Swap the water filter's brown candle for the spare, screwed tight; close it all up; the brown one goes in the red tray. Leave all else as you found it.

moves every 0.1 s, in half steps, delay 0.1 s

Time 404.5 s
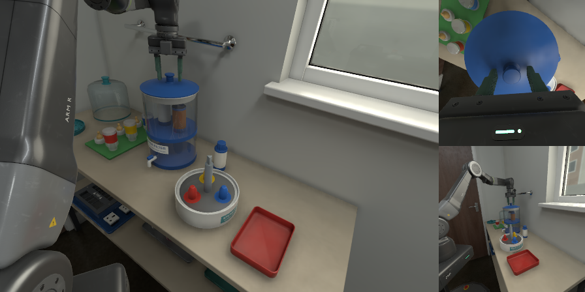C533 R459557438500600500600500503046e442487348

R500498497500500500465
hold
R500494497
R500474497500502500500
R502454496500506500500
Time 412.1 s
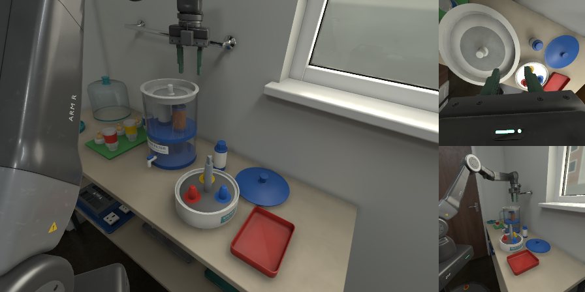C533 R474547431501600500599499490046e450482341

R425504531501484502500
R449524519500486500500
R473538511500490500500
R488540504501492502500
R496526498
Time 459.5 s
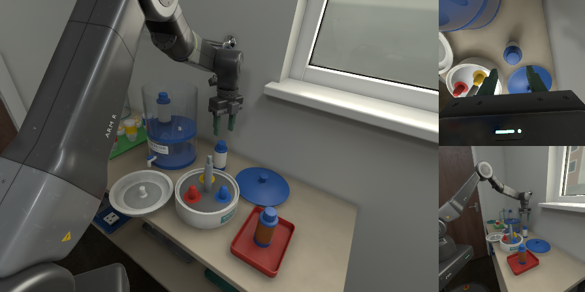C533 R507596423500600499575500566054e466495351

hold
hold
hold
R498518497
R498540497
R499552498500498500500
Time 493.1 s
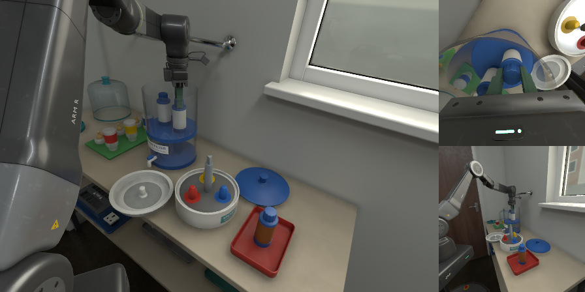C533 R467577433500600500519500402031e446487348

R499502498500562500500
R499500498500550500500
R499500498500542500500
R499500498500540500500
R499500498500538500500
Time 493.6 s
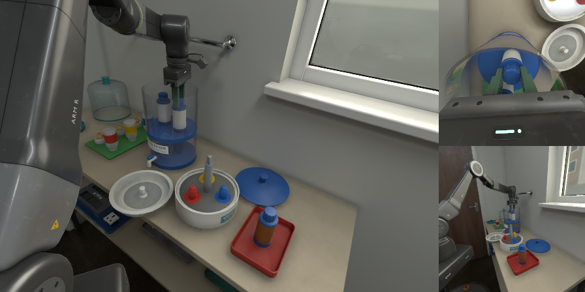C533 R467577433500600500467500406032e446488348

R500500497502534499500
R500500497502522499500
hold
hold
R502500496500502500515
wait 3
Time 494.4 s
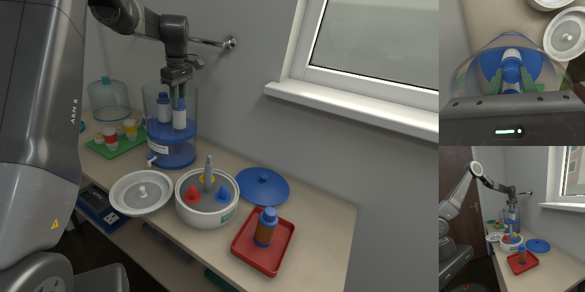C533 R467578433500600500453500412031e446487348

hold
hold
hold
hold
R500474497501490502500
R500450497501478502500
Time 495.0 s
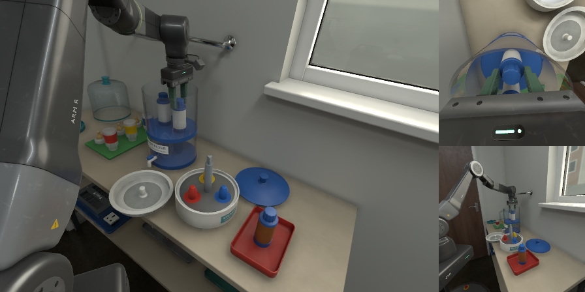C533 R467578433500600500452500412046e446487348

R500434497500472500500
R498434497500470500500
R495446491500472500500
R491464479500474500500
R480478452500466500500
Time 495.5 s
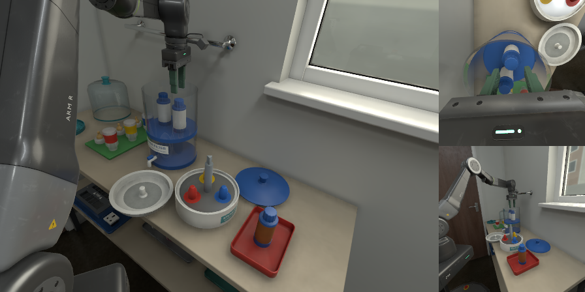C533 R467563432500600500474500403046e446484344

R468482426500456500500
R459484405500450500500
R454490396500446500500
R453500395500444500500
R456512398500442500500
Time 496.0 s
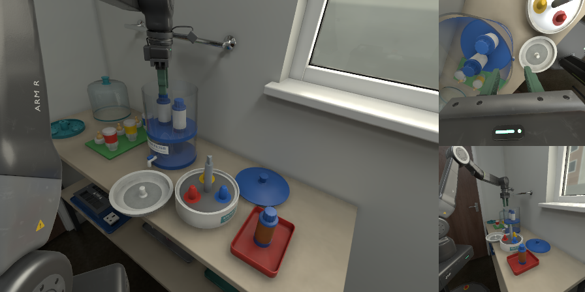C533 R457559409500600501521501402046e441469320

R460536410499436498500
R466558420499432498500
R472582435498430501500
R478598449498428501500
R483608462500430500500
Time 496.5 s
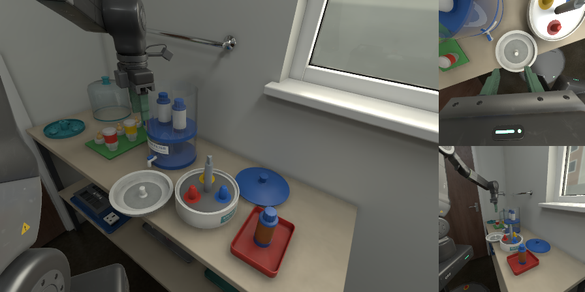C533 R447571389500600501570500428046e439465310

R488610471500434500500
R494612479500436500500
R496614485500440500500
R497608490500444500500
R498598494500450500500
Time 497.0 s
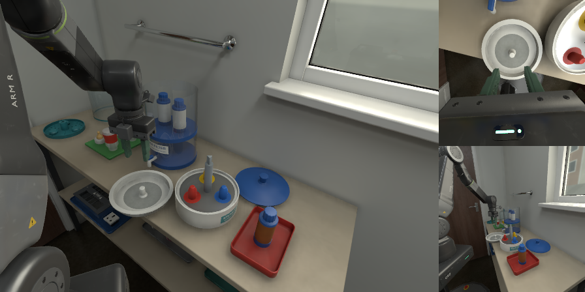C533 R444605382500600500599500488046e435474329

R500576497500464500500
R502550499501476502500
R500524497501488502500
hold
hold
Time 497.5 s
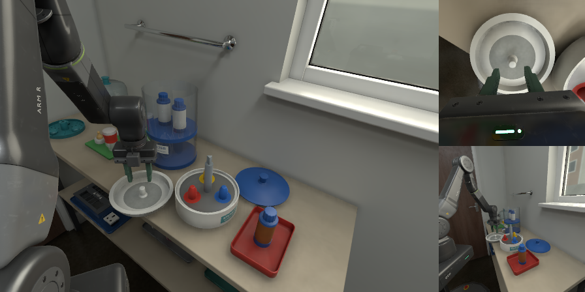C533 R444620382499600500599501513046e434480338

hold
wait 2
R503498500
hold
hold
R500500500
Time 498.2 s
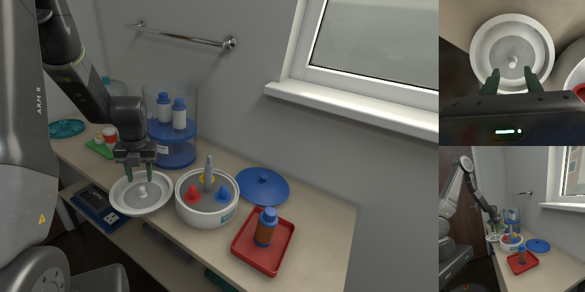C533 R444620382500600500599500513046e434480338

hold
R500502497
R500518497
R502538499
R502548499
R502548499
R500544497
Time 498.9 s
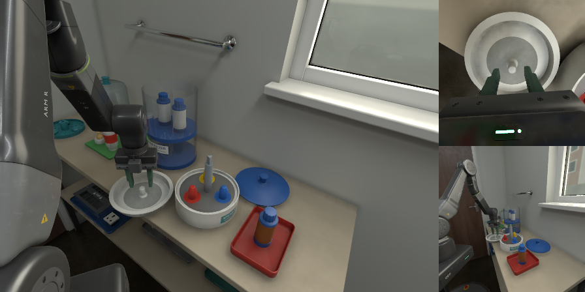C533 R444628382500600500599500513046e433486346

R500538497502500499500
R502522499
hold
hold
hold
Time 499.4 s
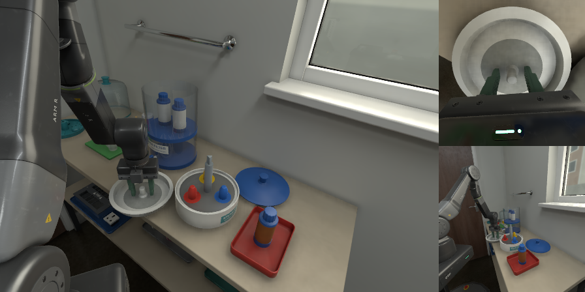C533 R444635382500600501599500513046e432490350

R499498498500500500460
R499498498500500500460
R502498499500500500460
R502500499500500500466
hold
hold
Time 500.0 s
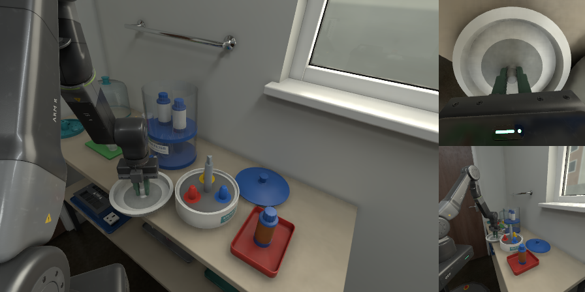C533 R444635382500600500599500513017e432490350

R500496497
R500472497
R500444500
R500412500
R500390497500502500500
R500378497
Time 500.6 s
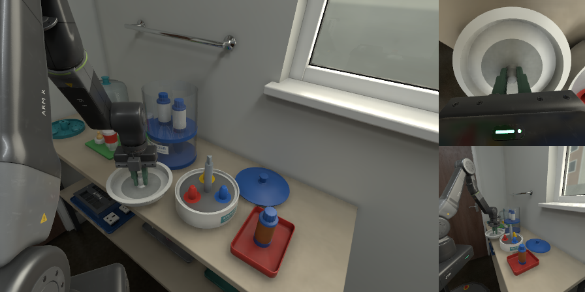C533 R444621382500600501599500513017e433482341

R502376499498502501500
R500376500
R500376500500502500500
R502378503499504498500
R503378508
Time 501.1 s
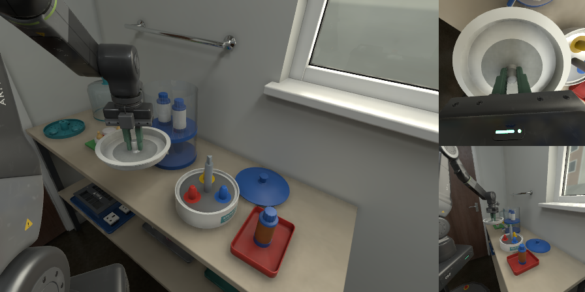C533 R444583382500600500599500510017e437466311

R505380516500502500500
R507382525500502500500
R512388541500504500500
R517396558
R522420574500502500500
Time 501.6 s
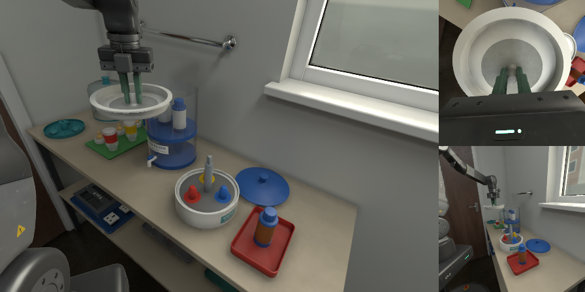C533 R447552392500600500600500508017e439464304

R525444590500502500500
R528474607500504500500
R531496615
R533516617
R532526612503502500500
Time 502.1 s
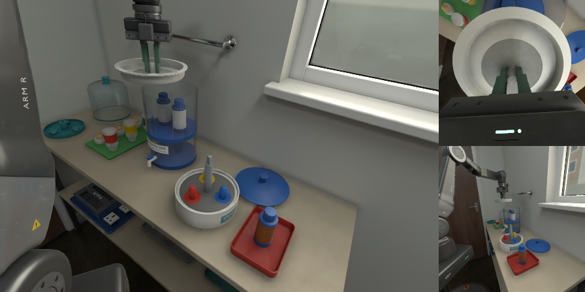C533 R454546421500600499600500506017e440474330

R527540596503504500500
R522550577
R511552547
R505546519
R501524502
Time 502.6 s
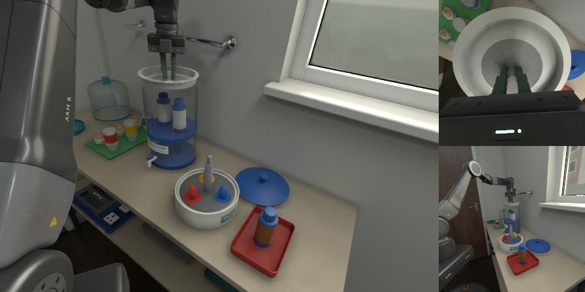C533 R459558438500600500600500504017e442487348

hold
R499498498
hold
R500502497
R500510497
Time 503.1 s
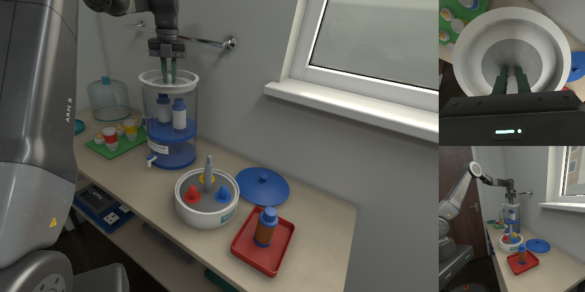C533 R459560439500600500600500504017e442487348

R500520497
R499526498
R499528498
R500526497
R502522499
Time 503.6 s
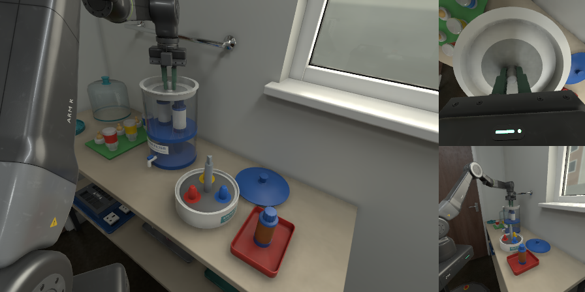C533 R459567439500600500600500504017e442488349

R502514499
hold
hold
R500502497500502500539
hold
hold
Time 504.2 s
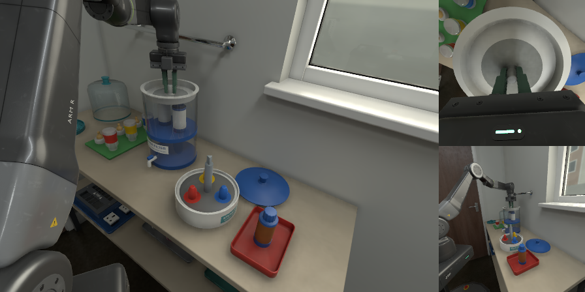C533 R459568439500600500600500503019e442489350

hold
hold
hold
hold
hold
R499470498500502500500
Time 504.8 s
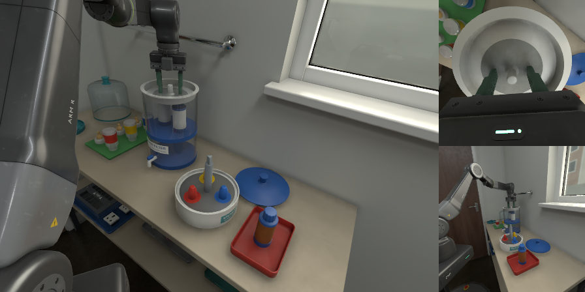C533 R459569439500600500600500503056e442489350

R500442497500506500500
R505424493500508500500
R517422489500510500500
R541436481500514500500
R567458468500516500500
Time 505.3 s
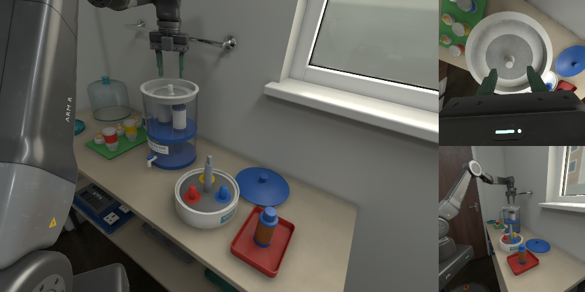C533 R463552437500600500600500494056e444486346

R589484458500516500500
R606502450500516500500
R612518448500516500500
R611526447500516500500
R609534448499514498500
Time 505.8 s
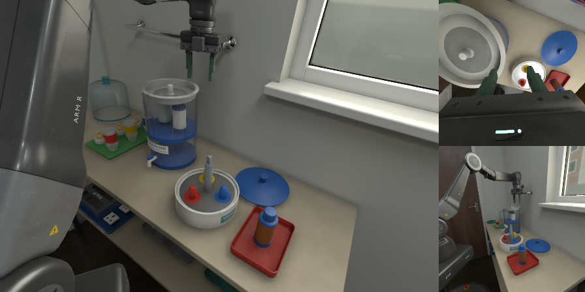C533 R491553424499600500598501479056e456482339

R607538449499514498500
R606544450500514500500
R603550450500514500500
R600556452500514497500
R594564455500514497500
